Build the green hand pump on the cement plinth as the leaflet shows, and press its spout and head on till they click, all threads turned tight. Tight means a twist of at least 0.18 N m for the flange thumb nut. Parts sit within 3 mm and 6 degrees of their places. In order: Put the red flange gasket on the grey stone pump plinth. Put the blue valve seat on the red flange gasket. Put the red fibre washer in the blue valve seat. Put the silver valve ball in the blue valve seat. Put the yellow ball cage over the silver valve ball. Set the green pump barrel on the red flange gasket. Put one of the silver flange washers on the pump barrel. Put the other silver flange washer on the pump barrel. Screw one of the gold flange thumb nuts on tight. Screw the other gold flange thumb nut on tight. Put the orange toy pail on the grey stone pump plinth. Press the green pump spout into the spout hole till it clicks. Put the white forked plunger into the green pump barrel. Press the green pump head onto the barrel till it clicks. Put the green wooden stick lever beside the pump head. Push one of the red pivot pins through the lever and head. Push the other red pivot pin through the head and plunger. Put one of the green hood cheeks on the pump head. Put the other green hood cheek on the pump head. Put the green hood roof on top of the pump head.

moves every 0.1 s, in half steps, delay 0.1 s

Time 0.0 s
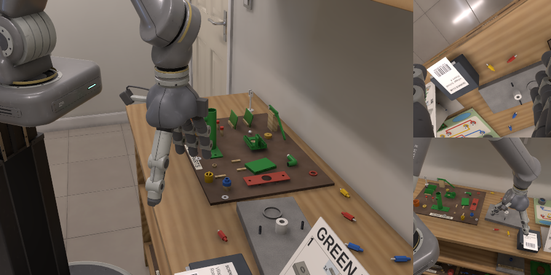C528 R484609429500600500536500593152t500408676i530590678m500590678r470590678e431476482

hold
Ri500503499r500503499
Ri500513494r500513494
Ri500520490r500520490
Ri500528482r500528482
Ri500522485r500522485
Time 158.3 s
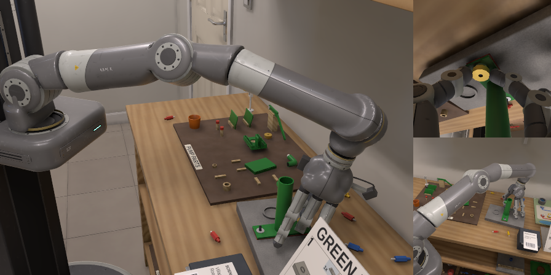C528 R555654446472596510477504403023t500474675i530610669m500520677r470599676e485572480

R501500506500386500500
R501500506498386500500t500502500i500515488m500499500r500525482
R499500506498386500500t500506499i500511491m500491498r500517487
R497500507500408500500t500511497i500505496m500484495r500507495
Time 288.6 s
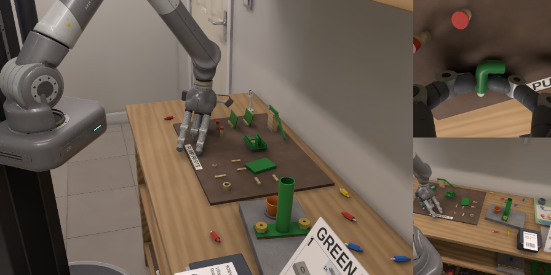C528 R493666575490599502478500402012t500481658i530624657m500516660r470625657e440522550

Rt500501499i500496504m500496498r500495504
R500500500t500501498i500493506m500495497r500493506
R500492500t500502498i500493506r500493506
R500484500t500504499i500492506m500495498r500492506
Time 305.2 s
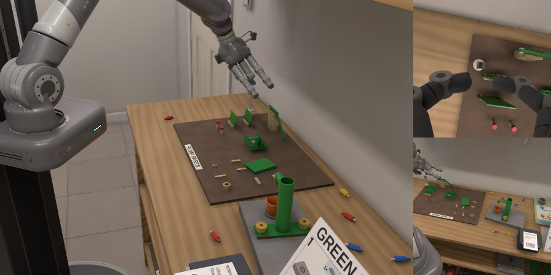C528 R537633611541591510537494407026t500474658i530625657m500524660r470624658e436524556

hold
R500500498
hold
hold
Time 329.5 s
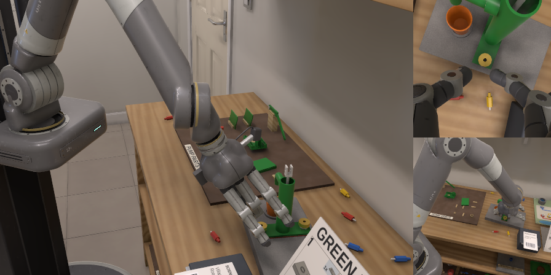C528 R520636443544589508540488409026t500474675i530615664m500523678r470616665e432506482

R467388517482500494500i500508494r500508493
R487392517480502492500t500499500i500505496m500502500r500505496
R516408517480502492500
R545426517480502494500i500501499
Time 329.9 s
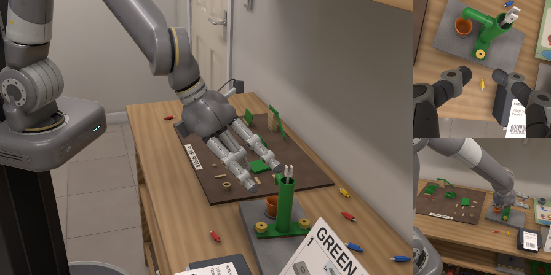C528 R516613446550587495538473412029t500473676i530622659m500525678r470624657e413498494

R579446516484502499500i500503497
R603460514485502505500
R618484513488500511500
R619504511489500517500i500504496r500500499
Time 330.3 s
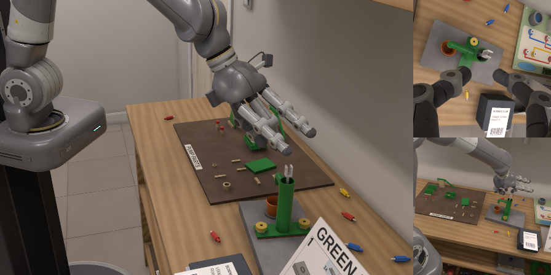C528 R537604450547587485538464415030t500472676i530622659m500526678r470624657e424501497

R603530504493500526500
R582550503497500531500t500497500m500502500r500501499
R558572495499500533500e613574475
R541588491502502536500e602582451
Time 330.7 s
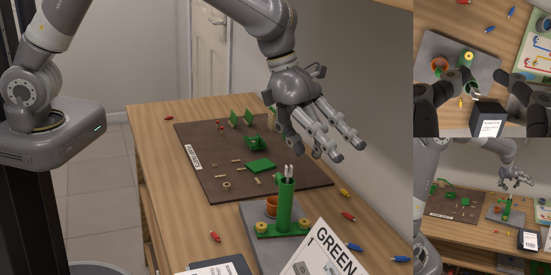C528 R555615451525595482546472416033t500471676i530622659m500527678r470625656e451515496

R524594487504502538500e594590451
R512592487504500538500e587598469
R502586491504500536500e582604480
R498578490504500536500e572608482
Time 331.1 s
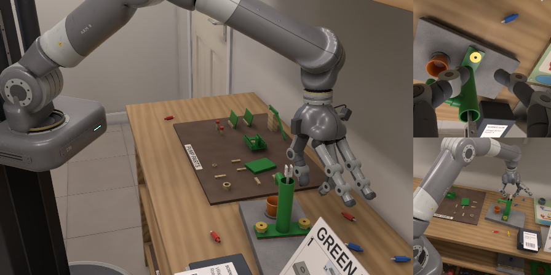C528 R558635448496599484551489415035t500470676i530622659m500528678r470625657e471537488

R494570489503500532500
R492556492503502522500
R493540495503502512500
R495518497
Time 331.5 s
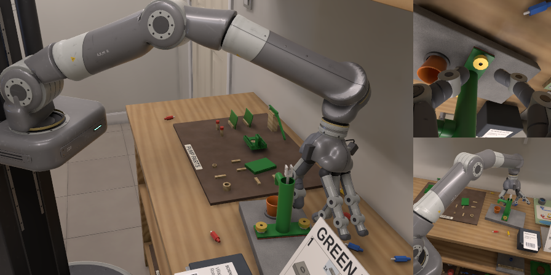C528 R556648446478597487551500414035t500470676i530622659m500528678r470625657e480555485

R498506500
hold
hold
R500504498500516500500i500503498
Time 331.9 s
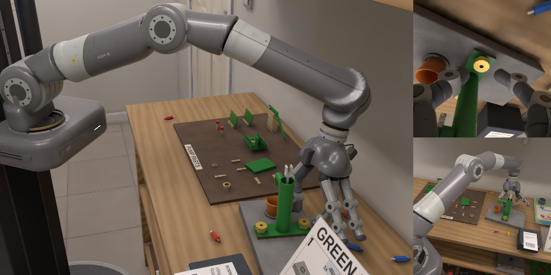C528 R556648446478597487551500414035t500470676i530622659m500528678r470625657e481555485

R500508498500534500500t500507498i500501499m500490497r500497503
R500510498500544500500t500503500i500502498m500498500r500499500
R500510498500544500500t500509498i500499501m500488497r500497503
R498512498500542500500t500499501i500501499m500502502r500500499
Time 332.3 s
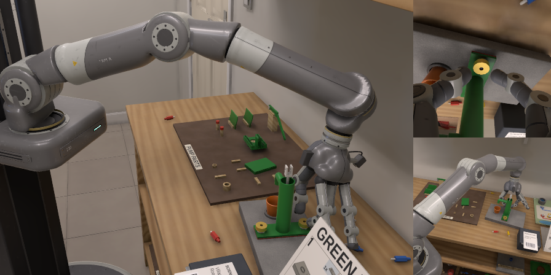C528 R556650446475597494524500403025t500474675i530624658m500522677r470622660e482561483

R497514497500536500500i500501499m500503501r500504496
R500516498500522500500r500504496
R500516500t500503501m500497501r500504496
R500510500m500496500
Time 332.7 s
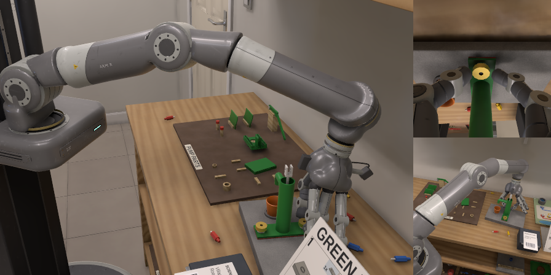C528 R556654446474597498506499400028t500473676i530625657m500524678r470621660e483564481

Rt500505500
Rt500502499m500496498r500504496
Rt500510496i500495504m500484494r500502499
Rt500519492i500493506m500471487r500498501
Rt500525489i500493506m500461480r500495504
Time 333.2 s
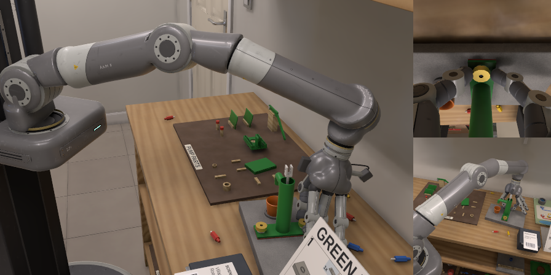C528 R555654446474597498506499400023t500476676i530623659m500522678r470620661e483565481

Rt500525488i500492506m500460479r500492506
Rt500526488i500492506m500459478r500492506
Ri500492506r500492506
Ri500492505r500492505
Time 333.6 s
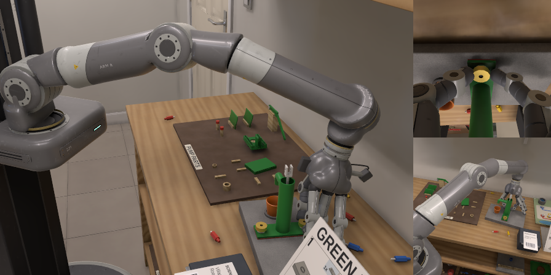C528 R555654446474597497506499400022t500477675i530613666m500522678r470612667e483564481

Ri500492505r500492505
Ri500492505r500495503
Ri500492505r500495503
Ri500493504r500496502
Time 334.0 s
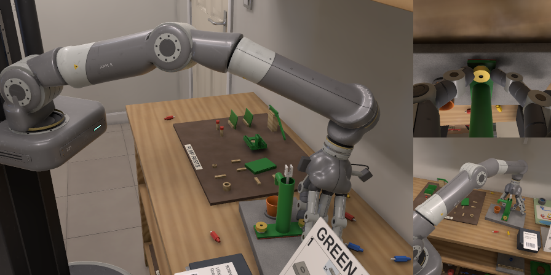C528 R555654446474597497506498400022t500477675i530604672m500522678r470604672e483564481

Ri500496502
Rr500498501
Rt500525489i500498500r500497501
Ri500498501
Ri500497501
Ri500497501r500497501
Rr500497501
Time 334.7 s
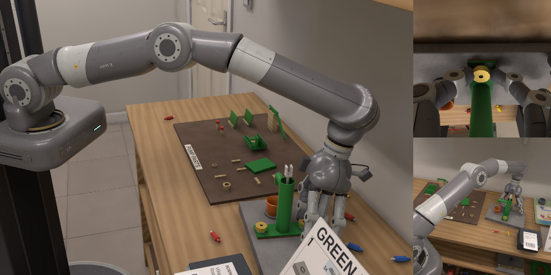C528 R555654446474597497506498400022t500477675i530595676m500522678r470596676e483564481

hold
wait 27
R500498500504508499500
R498498498504542499500
R497500497502580500500m500458477
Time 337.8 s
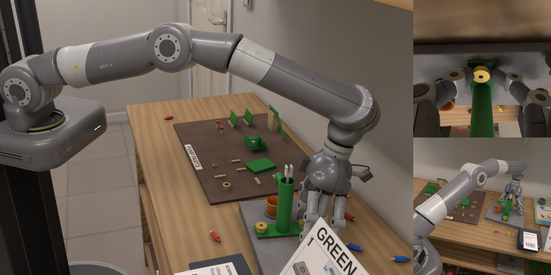C528 R556654446475597501493499400018t500477675i530594676m500518677r470595676e483565480

R495502497502598502500t500525488m500463480
R495500497502596500500t500518493m500474489
R496500499502560500500t500506498m500490497
Rt500499500m500501500
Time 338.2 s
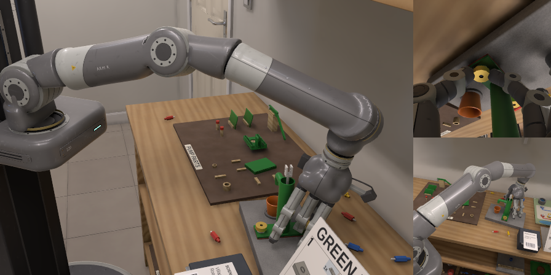C528 R555654445480597516437500423019t500476675i530594676m500519677r470595676e482565476

R500500500500504500500t500499500m500502500
Rt500498500m500502500
hold
Rt500499499
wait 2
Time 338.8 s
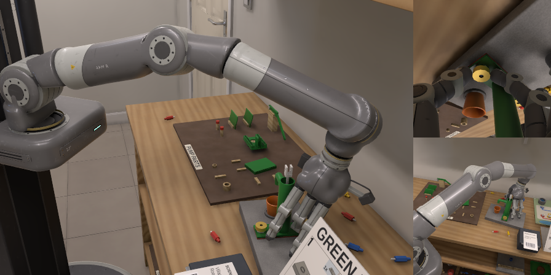C528 R555654445480597516435500424025t500473675i530594676m500522676r470595676e482565476

Rm500500499
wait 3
R500500502500466500500
R500500502500432500500
R501502504500420502500i500502499m500501501r500502499
R503500503500420502500t500500501i500511494m500502501r500511494
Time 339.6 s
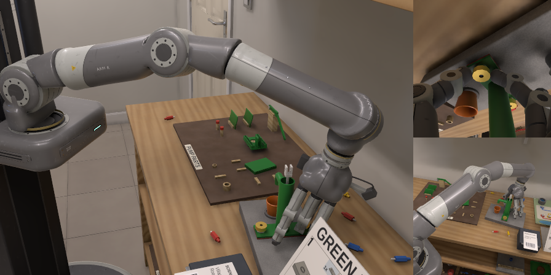C528 R555654445476597509464500407025t500473675i530594676m500522676r470595676e483567478

R501500504500422500500i500517491m500503501r500519489
R500500502500428500500t500502501i500528482m500499501r500527482
R500500502500454500500t500504501
R500502502t500504500m500497501
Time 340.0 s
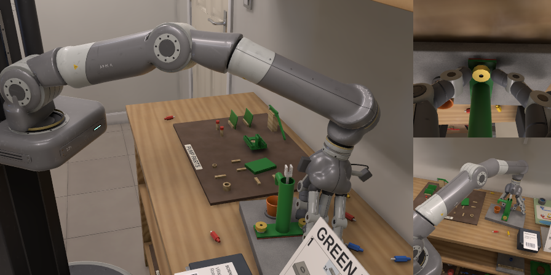C528 R555654446474597495518500402026t500474676i530616664m500523678r470616663e483563482

Rt500501500m500499500r500505496
Rt500509497i500499500m500485495r500499502
Rt500519492i500495504m500470486r500495505
Rt500526488i500493506m500460479r500493506
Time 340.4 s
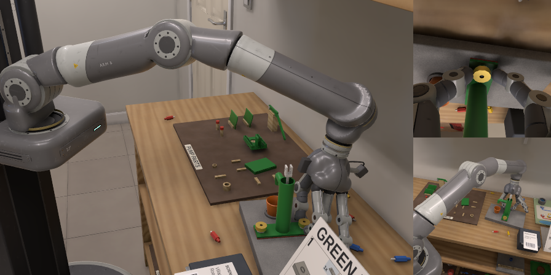C528 R555654446475597494521500402023t500477676i530623658m500523678r470624658e483563482

Ri500492506r500492506
Rt500526488i500492506m500459478r500492506
Ri500492506r500492506
Ri500492505r500492505
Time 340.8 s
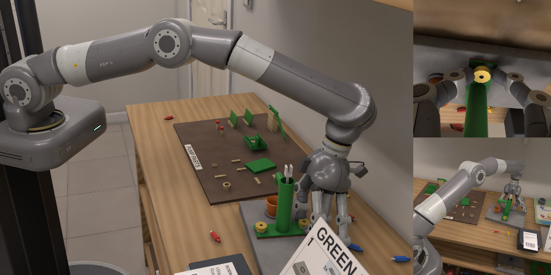C528 R555654446475597494521499402022t500478675i530614665m500523678r470614665e483562483

Rt500525489i500492505r500492505
Ri500492505r500492505
Ri500492505r500492505
Ri500492505r500492504
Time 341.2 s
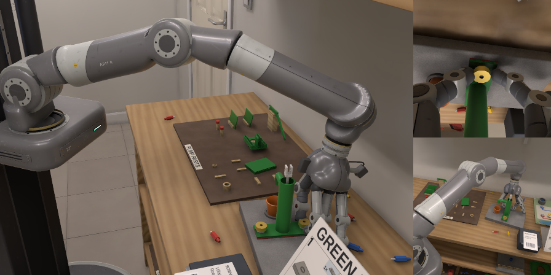C528 R555654446475597494521499402022t500478675i530605671m500523678r470605671e483562483

Ri500494503r500495502
Ri500497501r500497501
Rr500496502
Ri500498501
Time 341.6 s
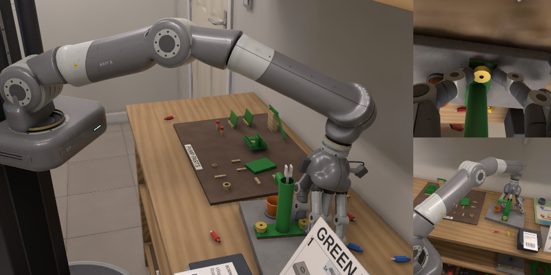C528 R555654446475597494521499402022t500478675i530598675m500523678r470598675e483562483

Ri500497501
hold
hold
hold
hold
hold
hold
Rm500458478
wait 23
R500498500502506502500
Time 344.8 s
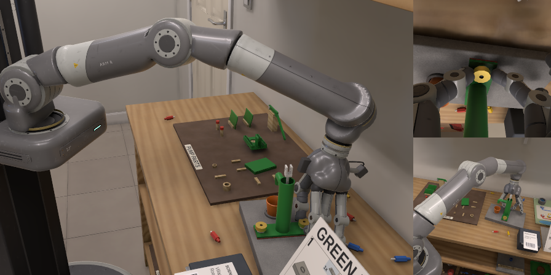C528 R555654446475597494521499402022t500478675i530595676m500523678r470595677e483562483

R500498498502542502500
R497498497502582500500
R499498494504600499500
R497502495504596499500t500520492m500468485
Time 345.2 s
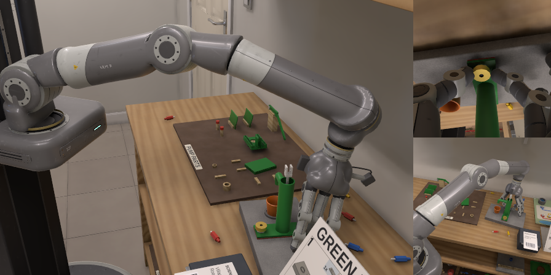C528 R555654446475597507471499404018t500477675i530595676m500518677r470595677e483567478

R499500496502560500500t500506498m500493498
Rt500499500m500506502
R500502500t500498500m500507502
Rt500497500m500507502
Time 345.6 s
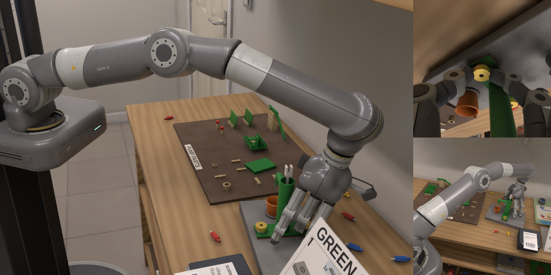C528 R555654446478597514448500415023t500475676i530595676m500522677r470595677e482566476

Rm500505501
Rm500505501
Rm500506501
hold
Rm500506502
Rm500506502
hold
Rm500506502
R500500498m500506502
R500486492
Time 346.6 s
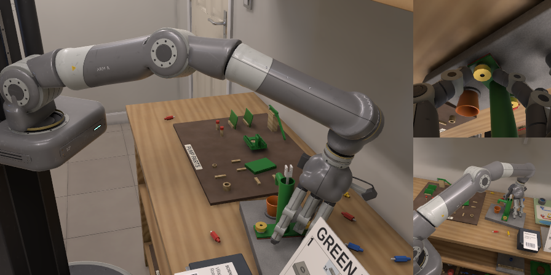C528 R555654446478597514447500415029t500474676i530595676m500526678r470595677e482567476

R499470484
R485466467502502498500t500499500i500514493m500498499r500514493
R468470446501502496500i500517491m500496499r500517491
R449468427503500493500i500517490m500496499r500517490
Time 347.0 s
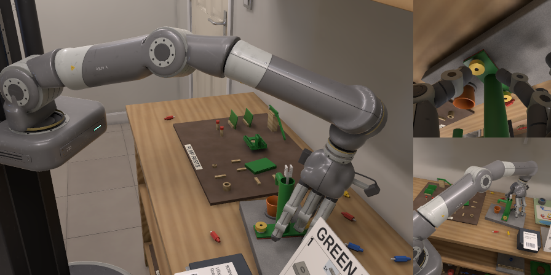C528 R553648440479597514447501415033t500473676i530601673m500529679r470601674e480562473

R437462419502500491500t500499500i500516489m500497499r500513491
R428456424502500489500i500514489r500511492
R422454435504502489500r500510491
R422454462503504487500i500506495r500508493
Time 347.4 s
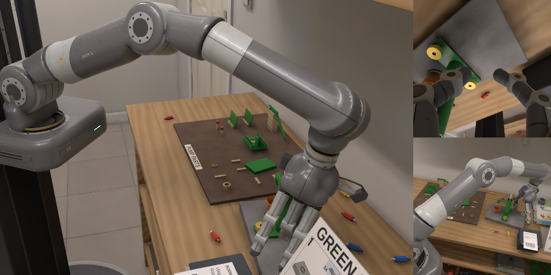C528 R539640423486598516447506416030t500472676i530620661m500526678r470619662e469545467

R425456492503506485500
R431460529503508485500r500503497
R437466561505512487500r500505496
R448472591506516489500
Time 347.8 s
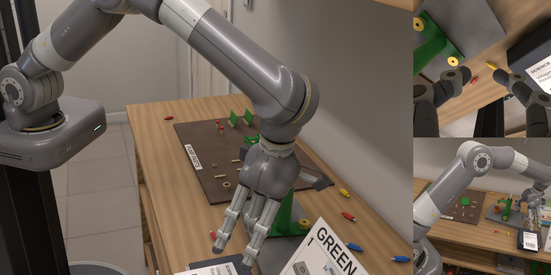C528 R524631424499598520444516419030t500472676i530625657m500526678r470621661e454523473

R454478610506518489500
R463484621506518490500
R470488623507516492500
R478492626507516494500
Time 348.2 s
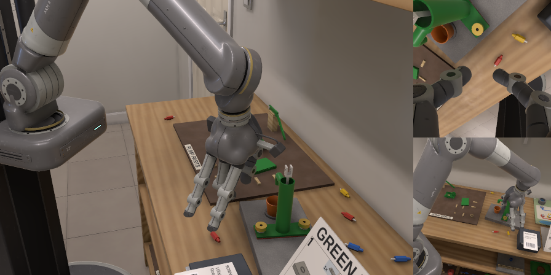C528 R514626449511597523435525428030t500472676i530624657m500526678r470624658e437508486

R483494629507516496500
R485494628508516500500
R487496628507514503500
R491498629505514505500
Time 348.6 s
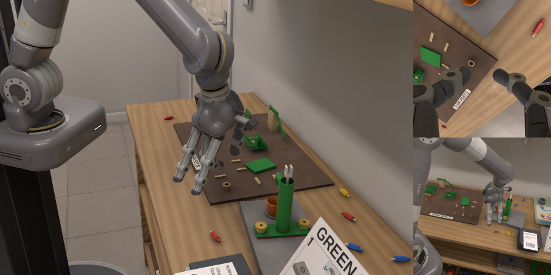C528 R510625477516595526427529438030t500472676i530624657m500526678r470624658e426501496

R495500628504514507500t500495500m500504500
R499502627504514509500t500487500m500513500
R503506626503514512500t500484500m500516500
R507510627501514514500t500487500
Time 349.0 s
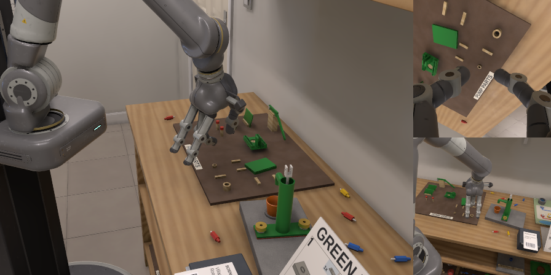C528 R509625505514595527419526447043t500466676i530624657m500533678r470624658e422500503

R514514628501514516500t500492500
R523520624501514516500
R532528620501514516500
R547538611499514516500
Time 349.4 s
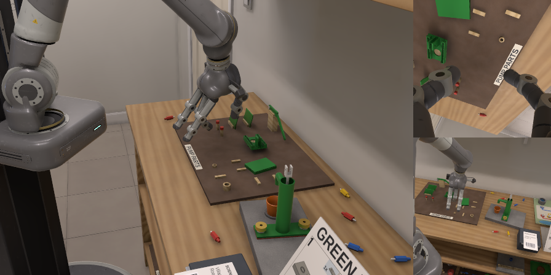C528 R512629533505597525411516457063t500456676i530624657m500542678r470624658e432504512

R561546599499514516500e589554544
R572554576501514514500e592564539
R576556549501514512500e587570534
R570552528500514510500
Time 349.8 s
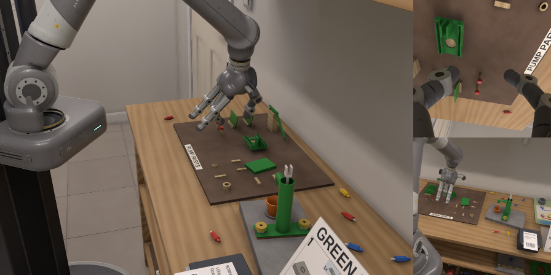C528 R526640553495597524406503466063t500456676i530624657m500542678r470624658e452518522

R562544511502514508500
R549534500501510504500
R538526494500508502500
R521514495
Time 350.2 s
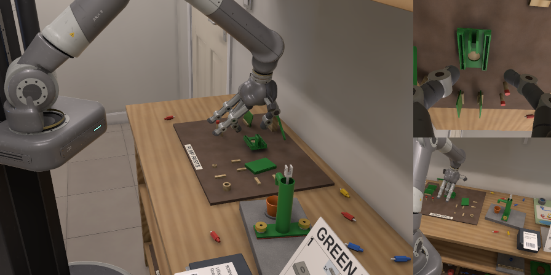C528 R538649556491597524403497475063t500456676i530624657m500542678r470624658e463529525

hold
hold
hold
R498514502
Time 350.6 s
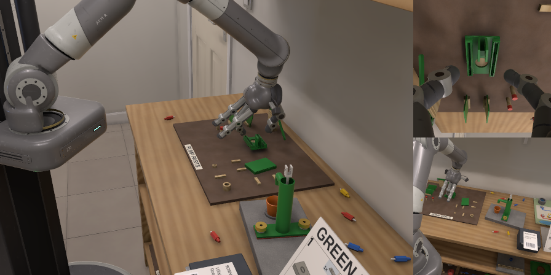C528 R539650555491596525403497476063t500456676i530624657m500542678r470624658e463530525

R497528507500498500500
R496536509
R498534509
R497526505
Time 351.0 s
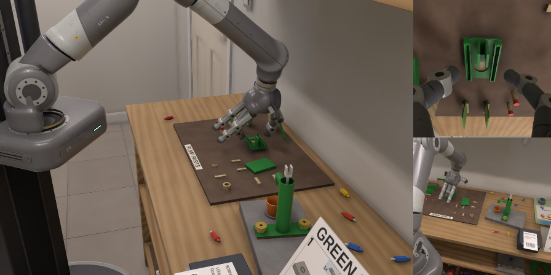C528 R539656557491596525403497475063t500456676i530624657m500542678r470624658e466533526

R499518504t500504500m500496500r500501499
R498508502t500505500m500495500
R500502500t500505500
Rt500505500m500495500
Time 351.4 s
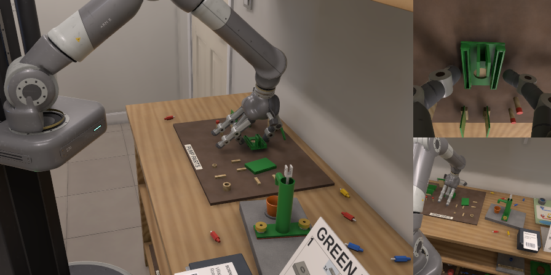C528 R538659558491596525403497475057t500459676i530624657m500539678r470623659e466534527

Rt500505500m500495500
Rt500505500m500495500
Rt500505500m500495500
Rt500505499i500499501m500492498
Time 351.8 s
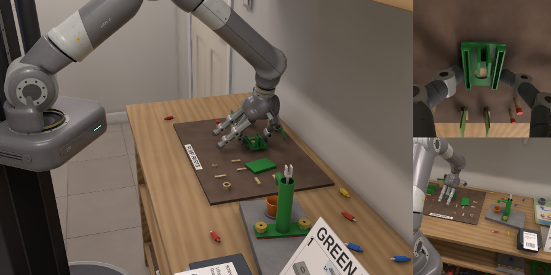C528 R539659558491596525403497475049t500463676i530624657m500535678r470623659e466534527

Rt500516495i500495505m500475492r500498501
Rt500526491i500493506m500461484r500495505
Rt500529490i500493506m500458482r500492507
R500492500t500529490i500491507m500457482r500492506
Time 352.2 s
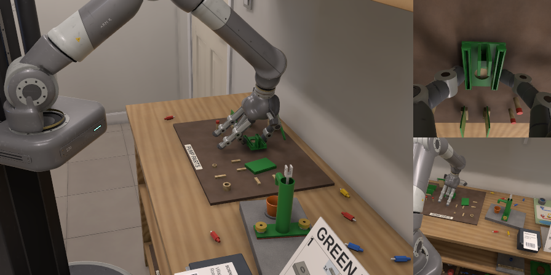C528 R539659558491596525403497475045t500465675i530617664m500533677r470617664e466534527

R500482500i500493505r500492506
R500476500i500494504r500493505
R500476500r500495503
R500484500
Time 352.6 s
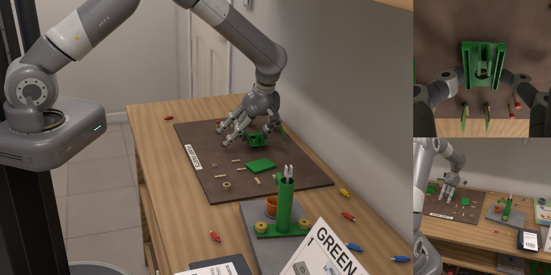C528 R539655558491596525403497475044t500465675i530605672m500533677r470608670e465532527

Ri500503498r500498501
Rr500495503
hold
R500498498
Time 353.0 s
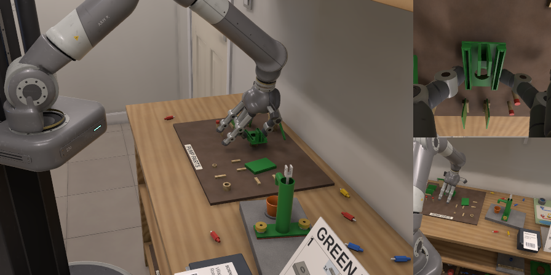C528 R539654558491596525403497475044t500465675i530605672m500533677r470604672e465532527

R499482488501500496500
R501464475501500494500
R498450455502502489500
R498448435503502487500
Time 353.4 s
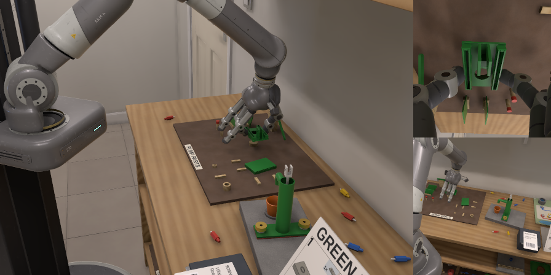C528 R539648552496597525403502476044t500465675i530605672m500533677r470602673e460526523

R495444413504502483500
R494444397506504480500
R492448387506504478500
R493452385506502480500
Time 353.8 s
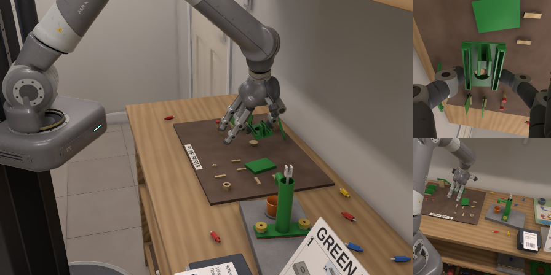C528 R538636531511595529404518478044t500465675i530605672m500533677r470602673e449514511

R493452385504502483500
R495452382503502485500
R493452385502504489500
R495452384503506493500
